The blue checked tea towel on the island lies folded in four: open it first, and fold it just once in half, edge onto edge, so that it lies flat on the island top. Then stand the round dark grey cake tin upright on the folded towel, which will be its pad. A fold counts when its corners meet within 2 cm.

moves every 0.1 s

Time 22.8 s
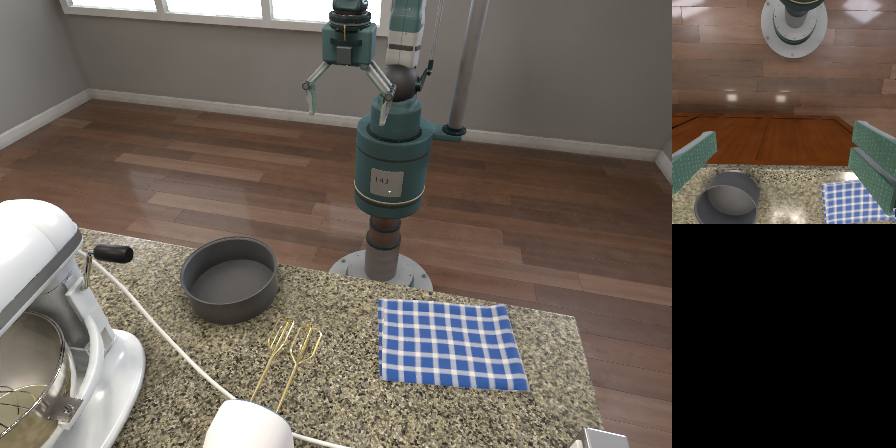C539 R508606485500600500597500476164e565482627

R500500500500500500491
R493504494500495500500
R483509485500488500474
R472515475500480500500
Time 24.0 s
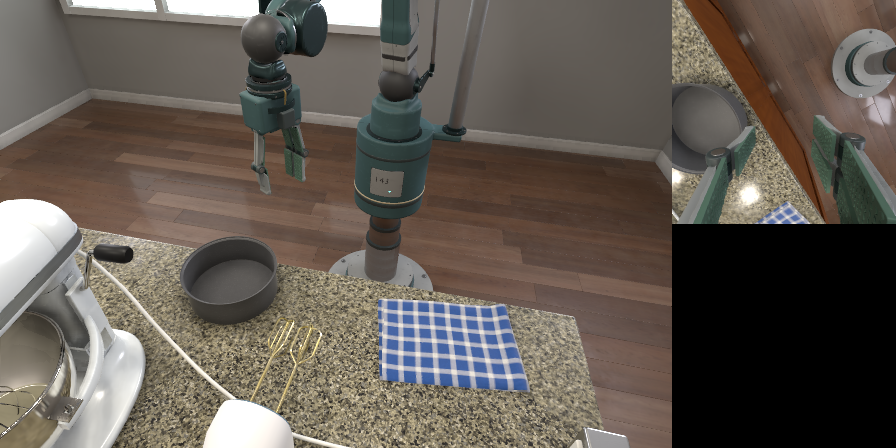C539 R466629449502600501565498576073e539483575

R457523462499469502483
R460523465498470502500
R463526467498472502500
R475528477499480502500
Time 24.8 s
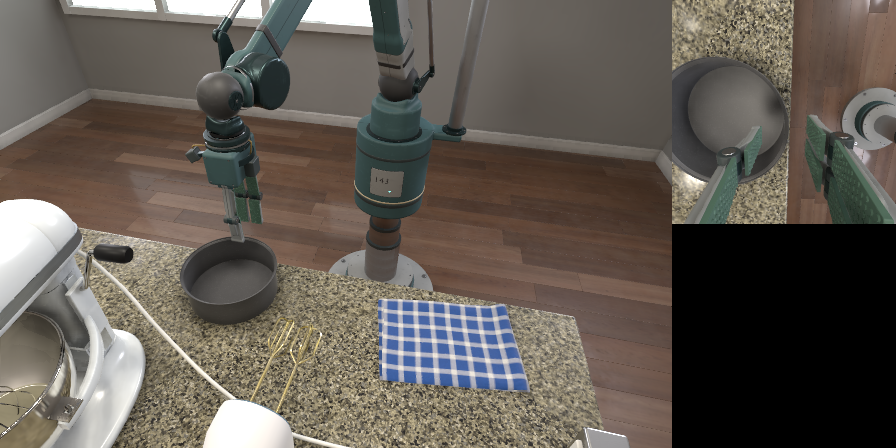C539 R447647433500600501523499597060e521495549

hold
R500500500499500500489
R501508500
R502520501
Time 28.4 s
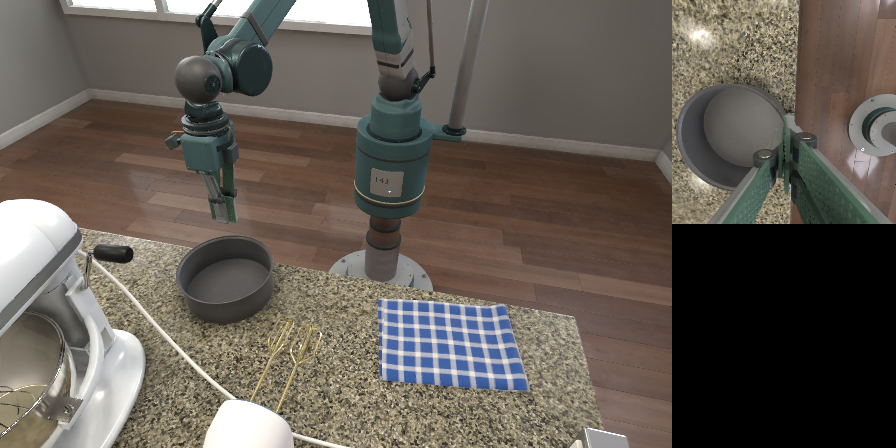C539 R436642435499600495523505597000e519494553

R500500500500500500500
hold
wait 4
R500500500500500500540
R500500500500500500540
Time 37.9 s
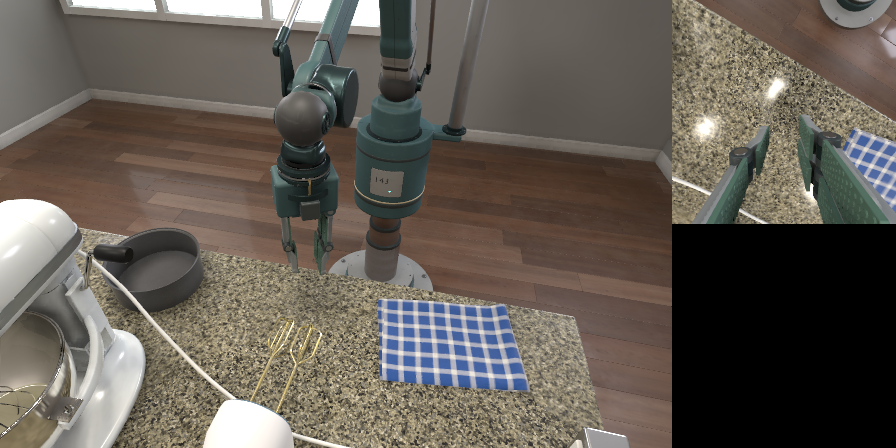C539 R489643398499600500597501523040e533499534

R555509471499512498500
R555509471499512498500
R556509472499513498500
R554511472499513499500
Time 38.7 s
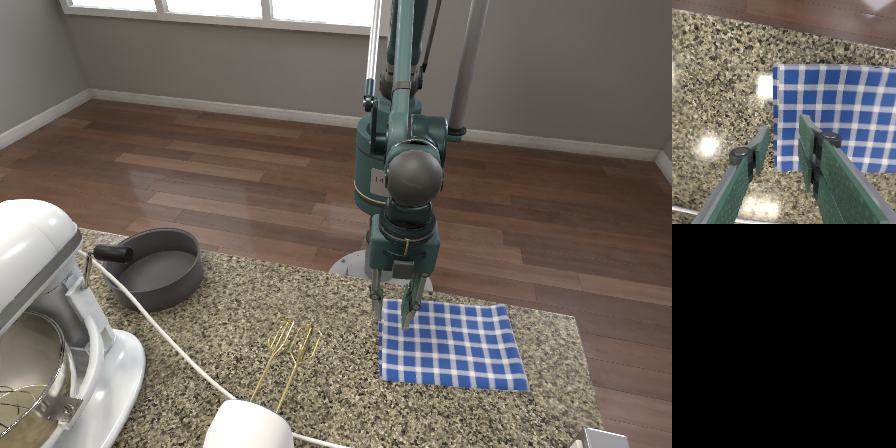C539 R529658377499600500600501491040e545508516

R500517500
R500506500
hold
hold
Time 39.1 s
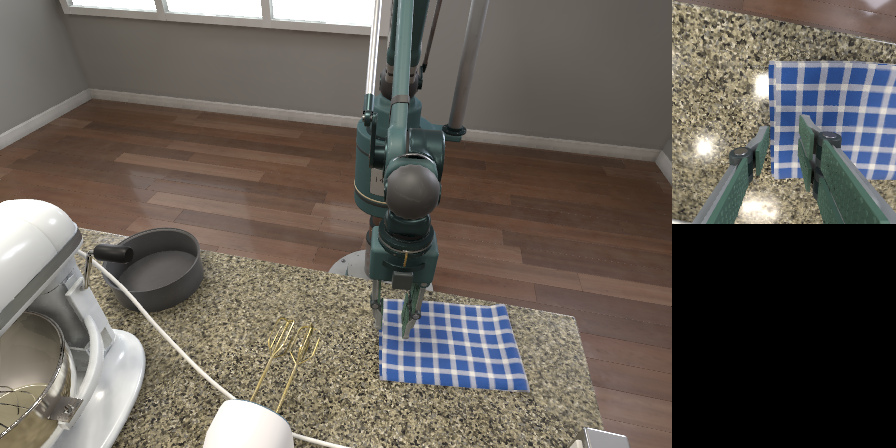C539 R529662377500600500600500491040e545510514

R500509500500501497500
R501518500500501495500
R500519500500501495500
R501513501
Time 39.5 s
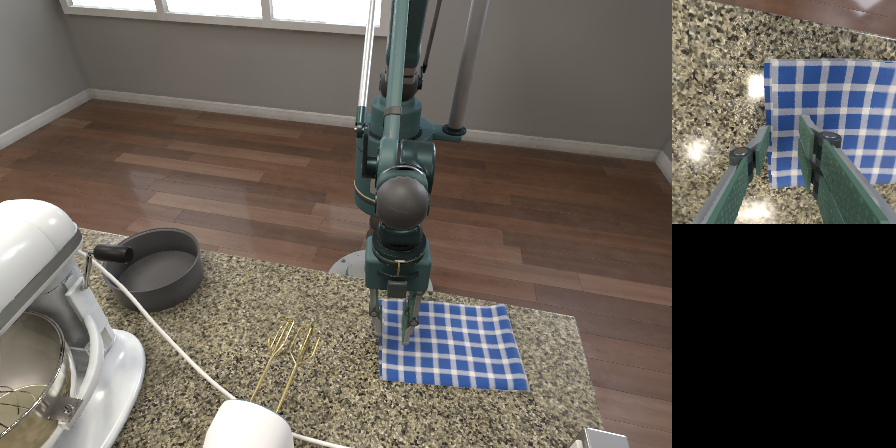C539 R529668377505600500599495490040e543512512

R499510500
R500508500500500499500
R500505500
hold
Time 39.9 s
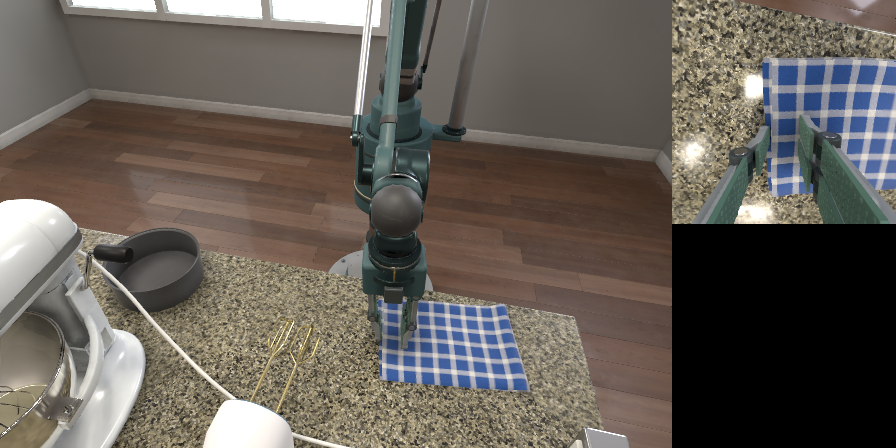C539 R529672377506600499599494489040e542513510

hold
hold
R487502503
R474502507
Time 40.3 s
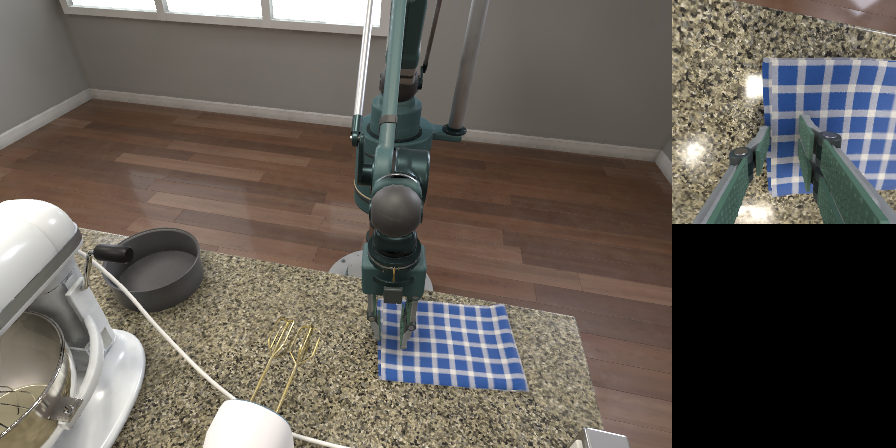C539 R527672378506600500599494489040e542513510

R465502509500501499497
R464501510500502500508
R461501510500502501500
R462501510500502501500
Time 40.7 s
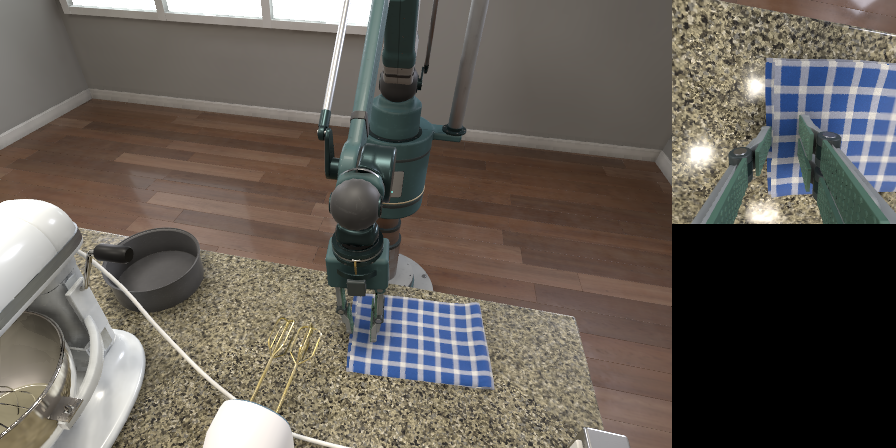C539 R512672382507600499599493487039e535512513

R461502510
R461501511500502501500
R462501510500502501500
R462501510500502501500
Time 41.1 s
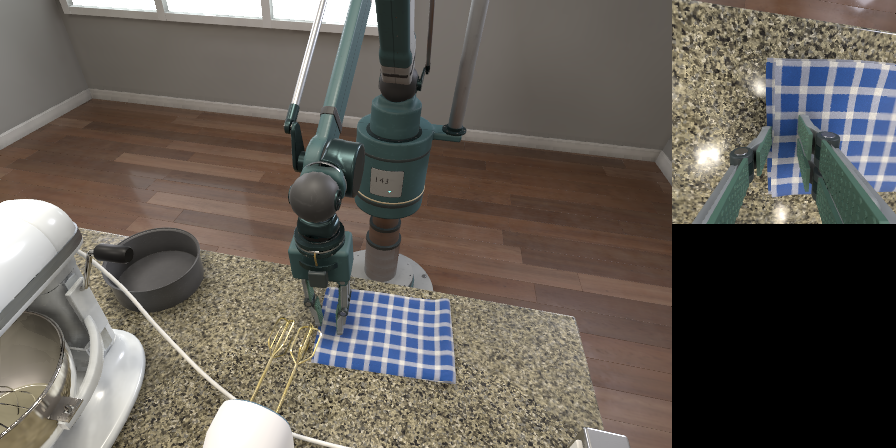C539 R495672387507600499599493485038e528512515

R461502510
R461502511501501501500
R462502510501502501500
R462501510500502501500
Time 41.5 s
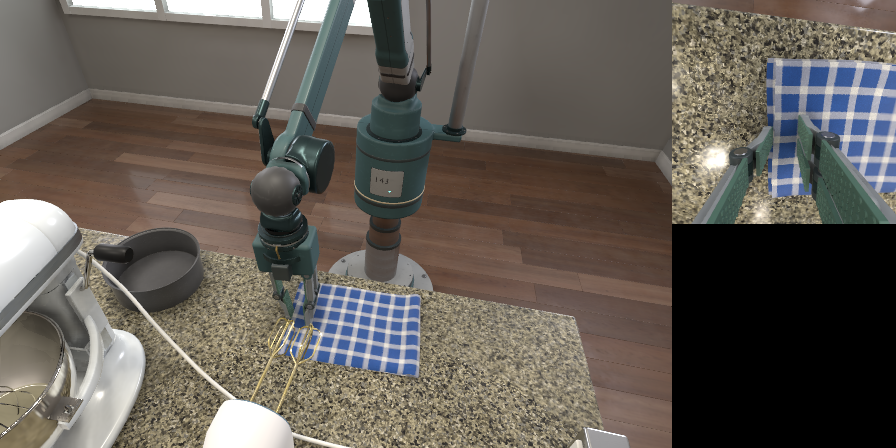C539 R479672391507600499598493483037e521513516

R461501510500502501500
R461501510500502501500
R462501510
R462501511500502501500
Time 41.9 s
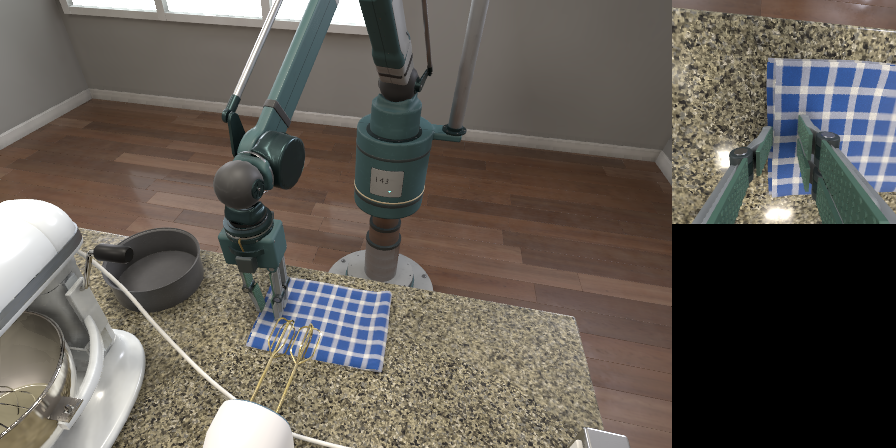C539 R462672396507600498598492480037e514514518

R466502509
R472501507501501501497
R484501504501501502500
hold
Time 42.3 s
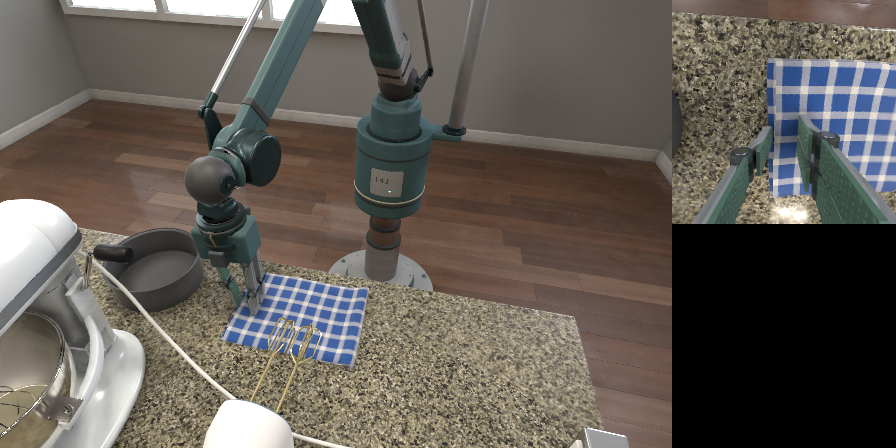C539 R451672399507600499597493478037e510515519

R500501500500500501500
hold
hold
R501501500500500500490
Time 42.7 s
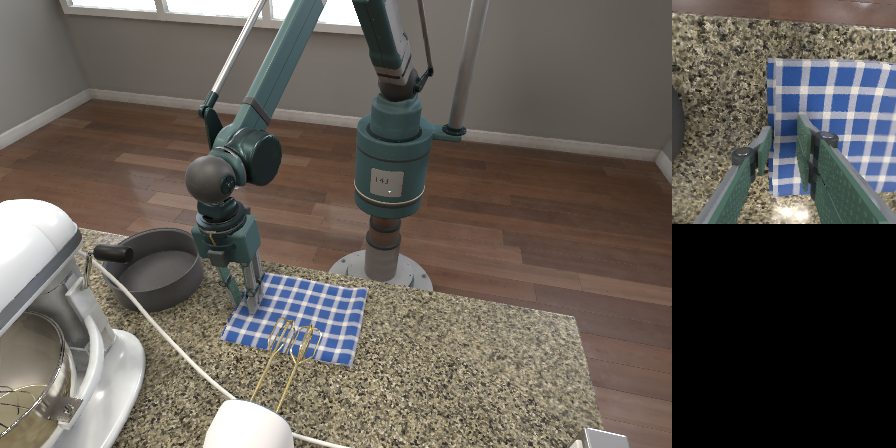C539 R451672399506600499597493478035e510515519

R501501500500500500490
hold
hold
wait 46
R500501499500500501497
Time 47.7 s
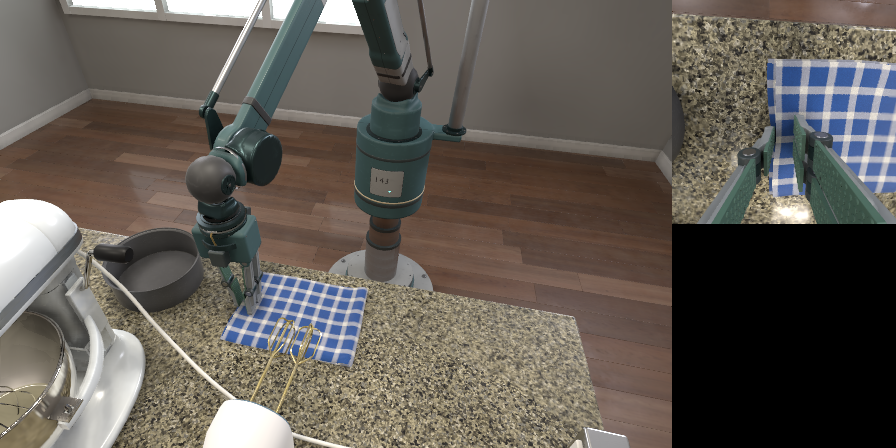C539 R451672399506600499597494478025e510515519

R502500499501500505500
R504500499502500510493
R506500499503500514500
R505500499504500515500
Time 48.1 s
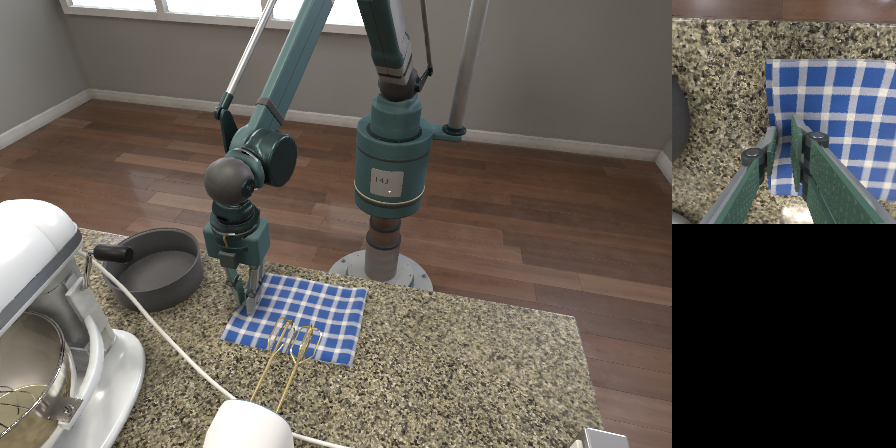C539 R452672398494600501597506478019e515514518

R504500499502500510500
R501501499501500504500
hold
R500501500500500501492
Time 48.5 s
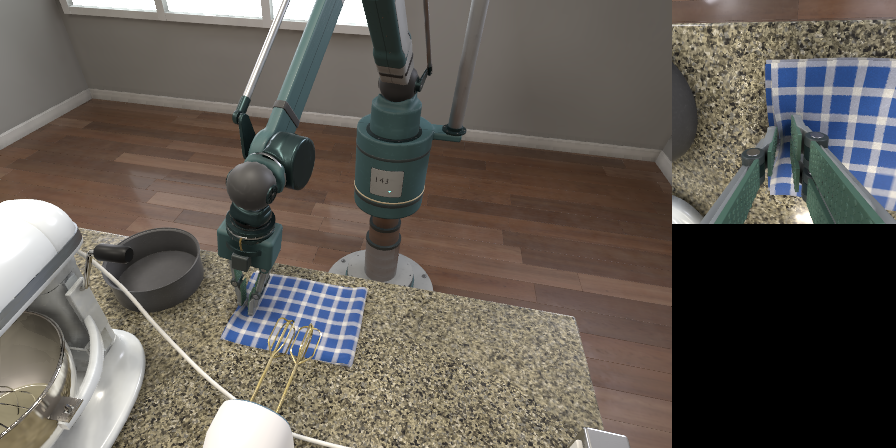C539 R453671398485599504596515478018e518513518

R500501500
R500501500500500500500
R500501500
hold
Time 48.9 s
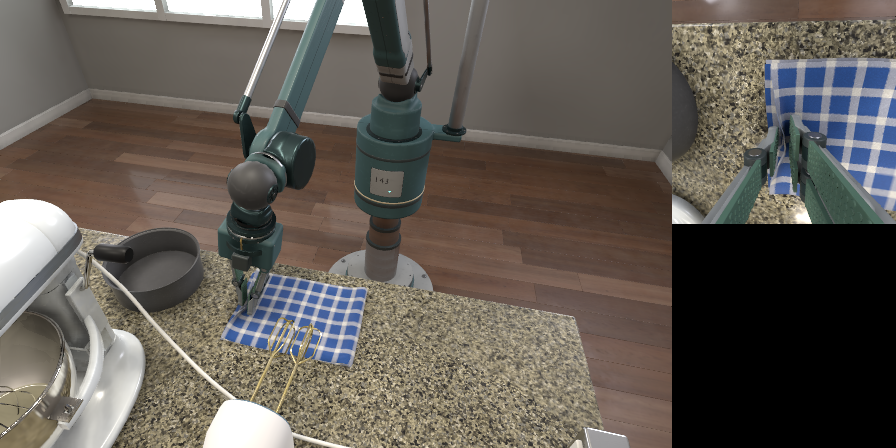C539 R453671398485599503596516478010e518513518

hold
hold
hold
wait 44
R504499499501500505497
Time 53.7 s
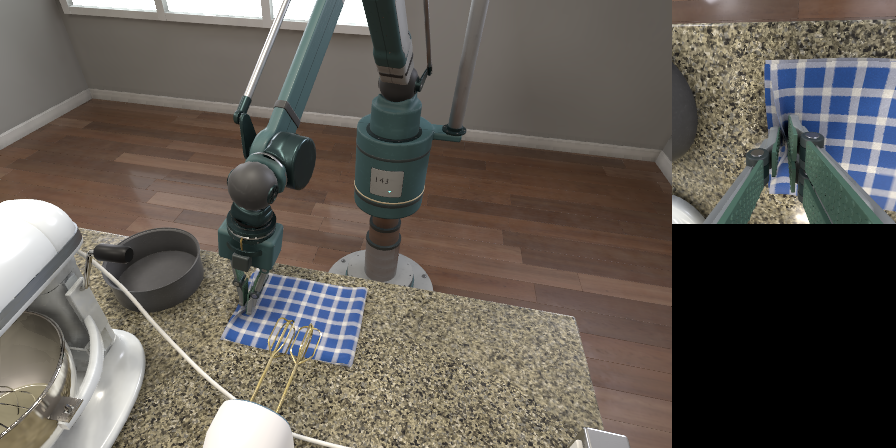C539 R453671398485599503596516478010e518513518

R508497498502500510495
R507497498502500508500
hold
R500501500
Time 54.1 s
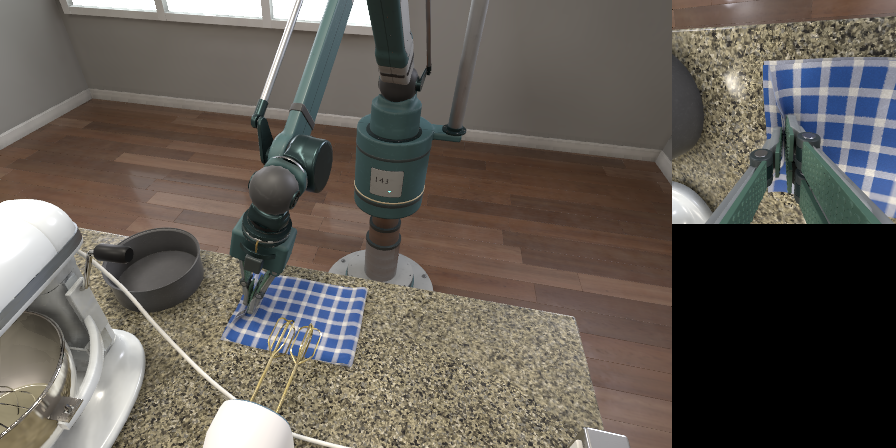C539 R455670398475597506594526479003e522512517

R500500500500500500500
R500500500
hold
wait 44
R501495500
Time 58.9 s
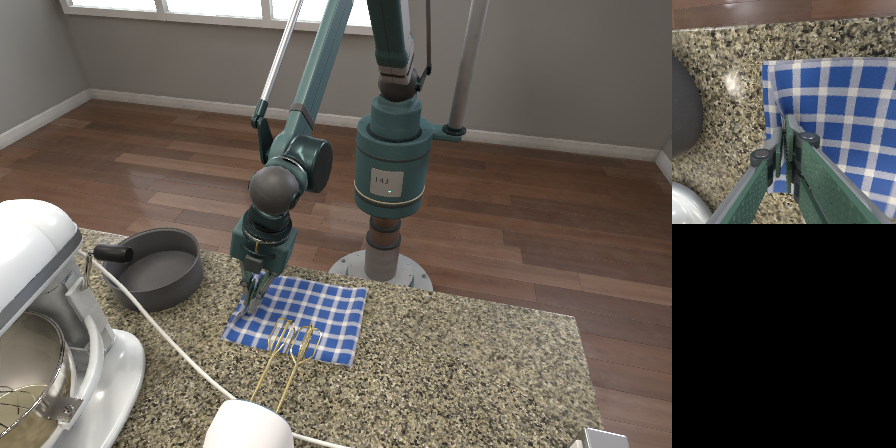C539 R455670398475597506594526479003e522512517

R503490499
R504484499
R505480499
R505477500
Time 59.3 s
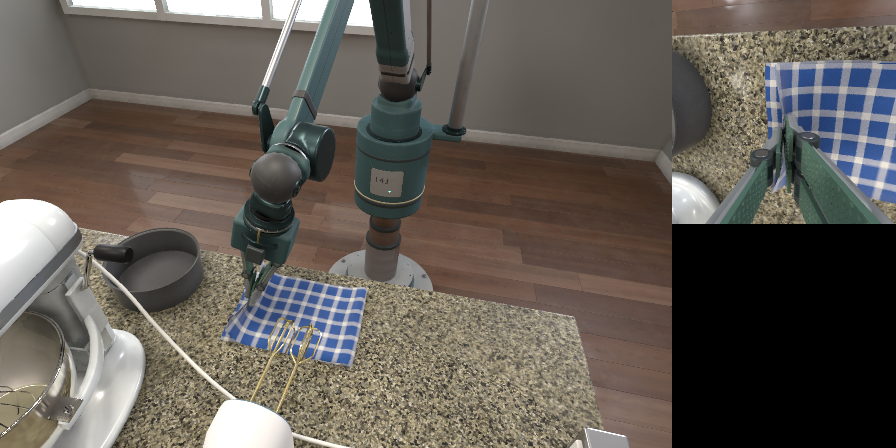C539 R457662397475597506594526479003e524510520

R505479499
R503488499
R501496500
hold
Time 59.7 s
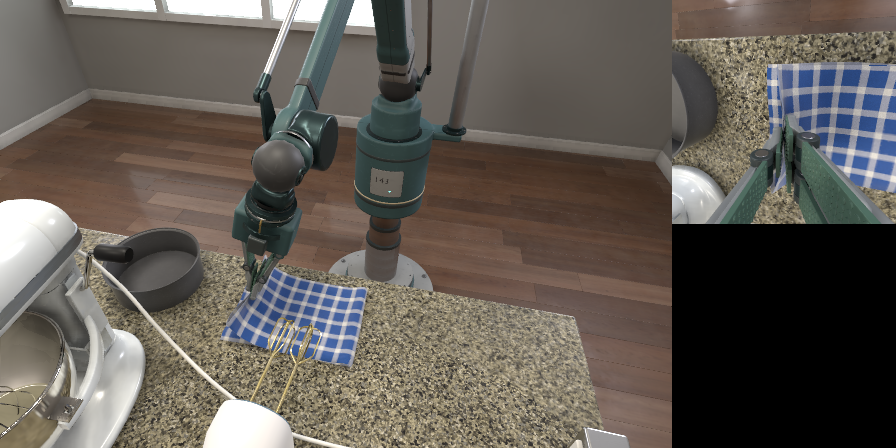C539 R458658397475597506594526479003e525508522

hold
hold
R509488498
R519475496
R530463494
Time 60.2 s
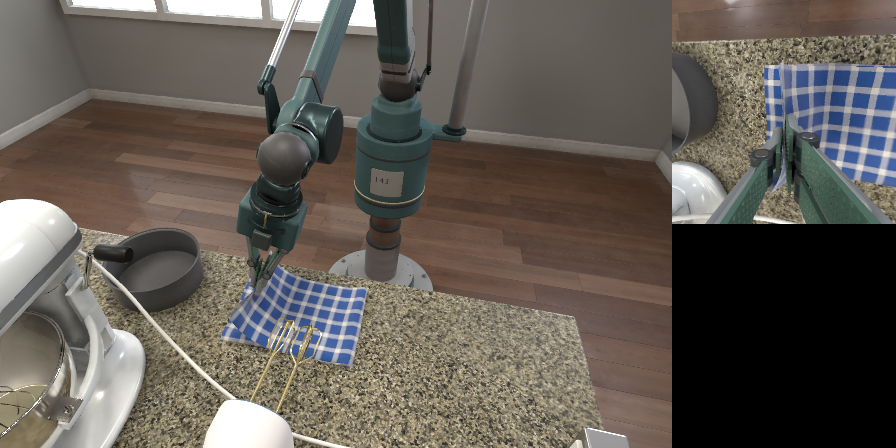C539 R462652396475597506594526479003e528506524

R537459491
R546461490
R551468488
R555475487
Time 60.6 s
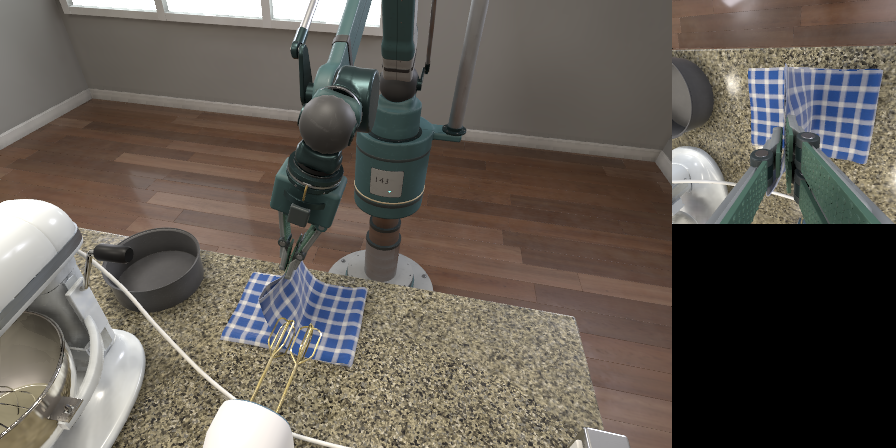C539 R481636392475597506594526478003e537501530

R558480487
R560485487
R561490487
R560496486500500501500
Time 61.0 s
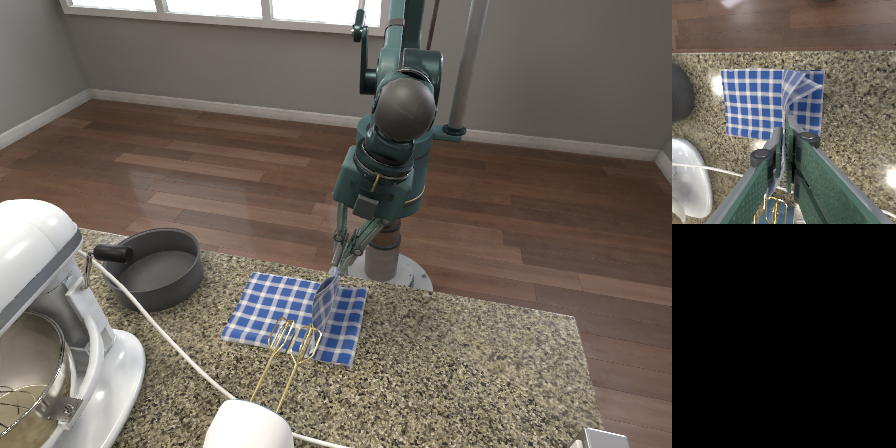C539 R507629386474596506594527479003e546499530

R561503486501500502500
R561511486501500502500
R558517487501500503500
R555523487501500503500
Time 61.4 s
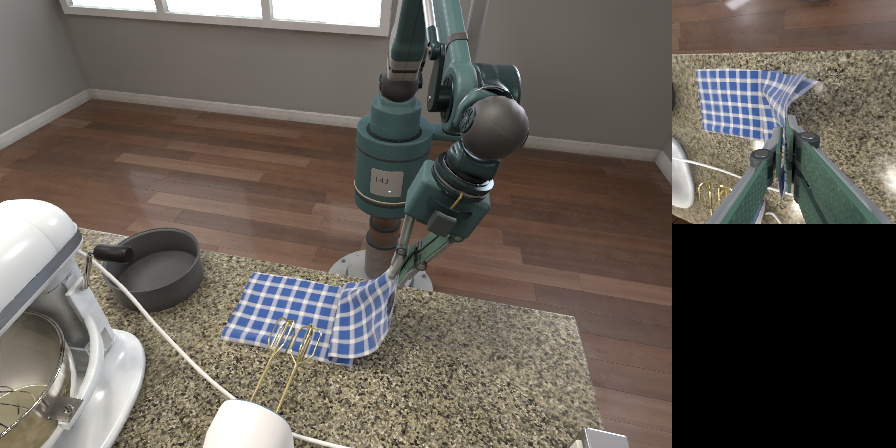C539 R533633380468595507592532479003e556503524

R553528487501500504500
R547532489501500504500
R544534490501500504500
R539537492502500505500
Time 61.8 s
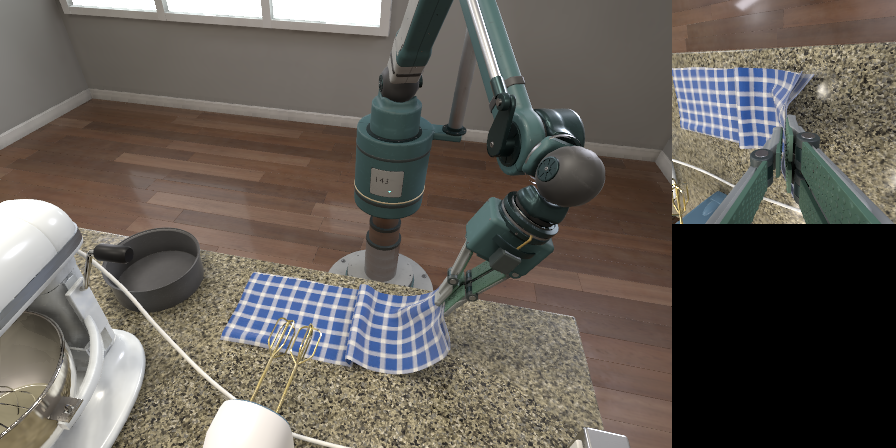C539 R554646375461592508589540480003e566511513

R538538492502500505500
R533535492501500504500
R527529494501500503500
R522524495501500502500
